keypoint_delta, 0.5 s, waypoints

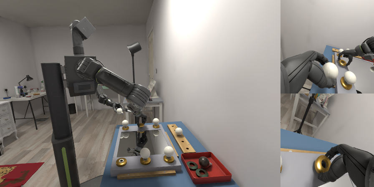R -10 440 947, 0 100 0, 59 0 81, 47, tips 13 9 104, 20 70 106, 5 69 105, -9 36 47, -18 35 42. L -189 359 1049, 40 58 -71, -87 0 -49, 43, tips 13 -10 104, 20 -66 105, 4 -65 105, -8 -36 47, -18 -35 43. Base. Camera 506, -1 20 98, 100 4 0

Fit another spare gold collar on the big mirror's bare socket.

R501514499509501512491501487t501515498i499492500m500494499r500500500l501499501 L500500500513500507488500494t501480497i500510498m501510497r500501501l501501501 B500500500
